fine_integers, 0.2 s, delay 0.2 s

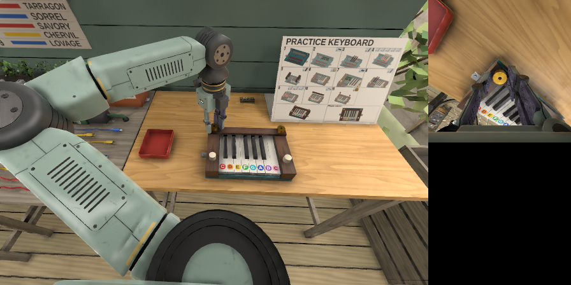R 635 20 81, 0 0 -100, 67 -75 0, 33. Base. Camera 231 3 495, 62 2 -78, 4 -100 0
63496,2047,8099,29318,11194,3,3303,0,0,0

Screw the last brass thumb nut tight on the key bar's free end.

63505,2044,8082,21330,23034,16,7,2,-16,-1
